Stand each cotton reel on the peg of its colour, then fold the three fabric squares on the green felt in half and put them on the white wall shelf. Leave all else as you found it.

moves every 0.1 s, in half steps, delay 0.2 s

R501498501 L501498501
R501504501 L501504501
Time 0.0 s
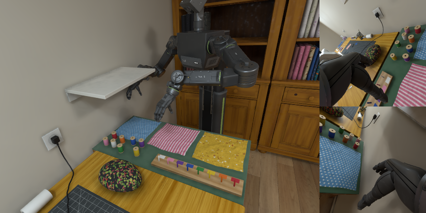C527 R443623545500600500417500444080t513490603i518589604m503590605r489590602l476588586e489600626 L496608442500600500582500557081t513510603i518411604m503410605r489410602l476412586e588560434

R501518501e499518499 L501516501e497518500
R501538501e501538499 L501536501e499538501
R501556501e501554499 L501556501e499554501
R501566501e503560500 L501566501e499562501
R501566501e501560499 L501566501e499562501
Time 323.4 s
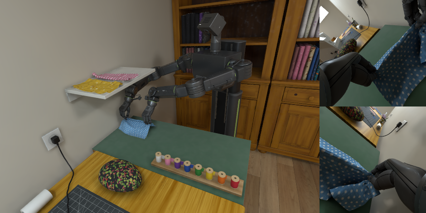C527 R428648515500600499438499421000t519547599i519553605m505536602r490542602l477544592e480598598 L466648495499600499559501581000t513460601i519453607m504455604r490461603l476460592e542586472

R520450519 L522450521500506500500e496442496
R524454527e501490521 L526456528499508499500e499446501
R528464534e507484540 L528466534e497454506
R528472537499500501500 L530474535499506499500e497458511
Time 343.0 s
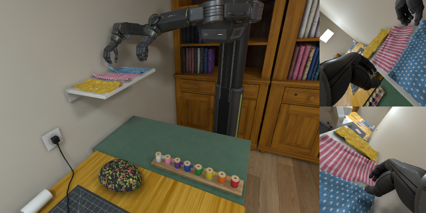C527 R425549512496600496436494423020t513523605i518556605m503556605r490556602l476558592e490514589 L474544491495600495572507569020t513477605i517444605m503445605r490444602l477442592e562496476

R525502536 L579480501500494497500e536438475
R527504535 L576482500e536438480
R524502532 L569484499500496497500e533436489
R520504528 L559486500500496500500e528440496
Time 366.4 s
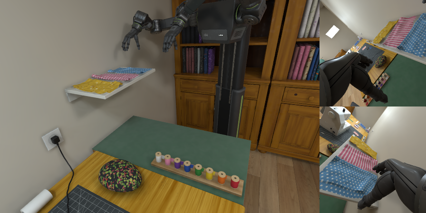C527 R456535533493599492431489428080t513490603i518588605m503589606r489590602l476588586e493512625 L513535496494600495569508572081t512510603i518411604m503411605r490410602l477412586e582458470

B484494500
hold
hold
hold
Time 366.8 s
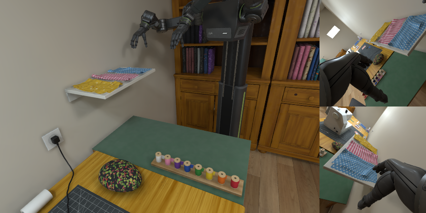C527 R465535546493599492431489428080t513490603i518588605m503589606r489590602l476588586e501512636 L522535509494600494569508572081t512510603i518411604m503411605r490410602l477412586e591459482

hold
hold
hold
hold
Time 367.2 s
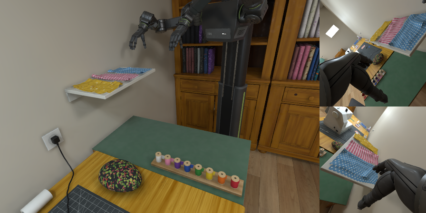C527 R463536543493600493431490428080t513490603i518588605m503589606r489590602l476588586e501512636 L520537506495600495569507572081t512510603i518411604m503411605r490410602l477412586e590459482

hold
hold
hold
hold
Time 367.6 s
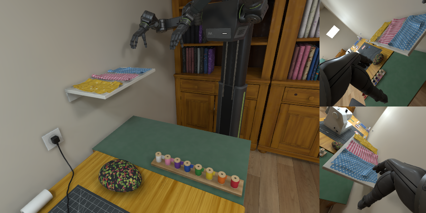C527 R464536545493599492431490428080t513490603i518588605m503589606r489590602l476588586e501512636 L521536508495600495569507572081t512510603i518411604m503411605r490410602l477412586e590459482

R506496503
hold
hold
hold
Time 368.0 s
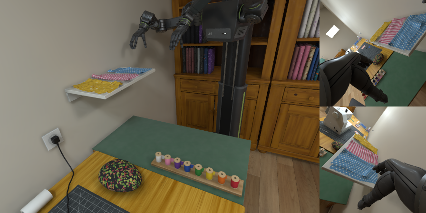C527 R464536544493599492431490428080t513490603i518588605m503589606r489590602l476588586e501512636 L520536508495600495569507572081t512510603i518411604m503411605r490410602l477412586e590459482

hold
hold
hold
hold
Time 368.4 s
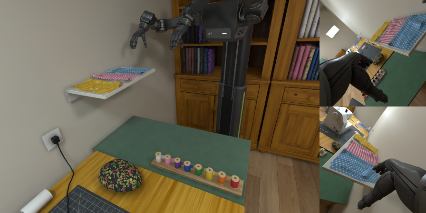C527 R464536544493599492431490428080t513490603i518588605m503589606r489590602l476588586e501512636 L520536507495600495569507572081t512510603i518411604m503411605r490410602l477412586e590459482

hold
hold
hold
hold
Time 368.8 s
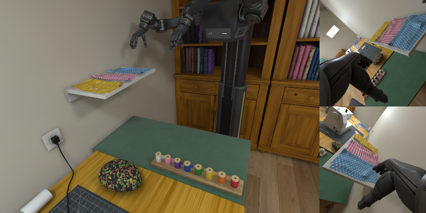C527 R464536545493599492431490428080t513490603i518588605m503589606r489590602l476588586e501512636 L520536508495600495569507572081t512510603i518411604m503411605r490410602l477412586e590459482

hold
hold
hold
hold
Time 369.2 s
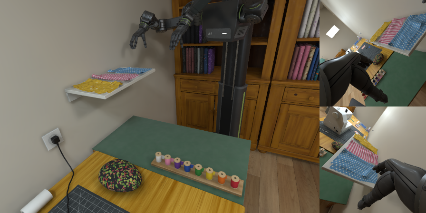C527 R464536544493599492431490428080t513490603i518588605m503589606r489590602l476588586e501512636 L520536508495600495569507572081t512510603i518411604m503411605r490410602l477412586e590459482

hold
hold
hold
hold
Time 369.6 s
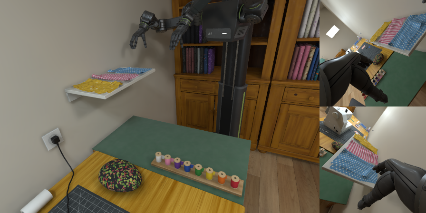C527 R464536544493599492431490428080t513490603i518588605m503589606r489590602l476588586e501512636 L520536508495600495569507572081t512510603i518411604m503411605r490410602l477412586e590459482

done
